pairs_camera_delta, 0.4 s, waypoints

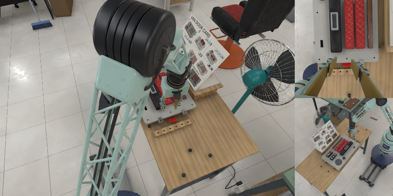R 130 48 1073, -2 54 84, 98 -15 12, 63. Base. Camera 1036, 0 -57 -82

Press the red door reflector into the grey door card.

position x=+30 y=+55 z=+14 rotation rx=-2.1 ry=-3.5 rz=-7.1 | base forward=+0 left=+0 turn_left=+0.0
